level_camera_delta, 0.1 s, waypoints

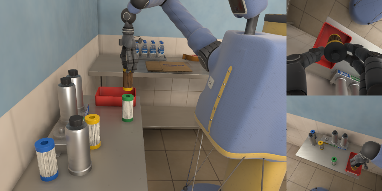R -71 310 1124, 0 100 0, 47 0 -88, 44, tips 0 -33 176, 15 33 177, -15 33 178. Base. Camera 511, 2 39 92, 100 -5 0

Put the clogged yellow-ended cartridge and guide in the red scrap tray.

R504527499500500501486t500513496i500489497m500489497 B500501500
